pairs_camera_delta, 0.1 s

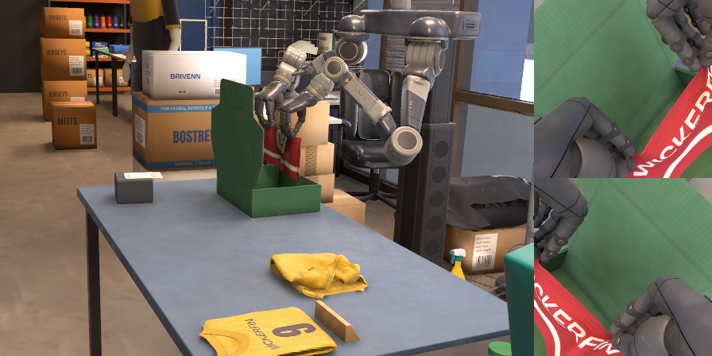R 12 -176 2213, -2 99 14, -72 8 -68, 0, tips 13 41 124, 21 50 126, 3 51 123, -12 47 121, -28 49 109. L 72 -132 2087, -8 96 27, 99 6 9, 0, tips 14 -39 124, 21 -51 126, 3 -48 126, -13 -47 122, -28 -49 109. Base. Camera 1385, 3 -97 -23

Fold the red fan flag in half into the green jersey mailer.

R: position x=+1 y=+0 z=-1 rotation rx=+0.1 ry=+0.0 rz=+0.1 thumb thumb_x=+7 thumb_y=+36 thumb_z=-20 index index_x=-3 index_y=-22 index_z=-11 middle middle_x=+1 middle_y=-8 middle_z=-4 ring ring_x=+0 ring_y=+0 ring_z=+0 little little_x=+0 little_y=+0 little_z=+0 | L: position x=+1 y=+0 z=-1 rotation rx=+0.1 ry=+0.0 rz=+0.1 grip=+1 thumb thumb_x=+6 thumb_y=-38 thumb_z=-21 index index_x=-3 index_y=+24 index_z=-12 middle middle_x=+2 middle_y=+12 middle_z=-7 ring ring_x=+0 ring_y=+0 ring_z=+0 little little_x=+0 little_y=+0 little_z=+0 | base forward=-1 left=-7 turn_left=+0.0
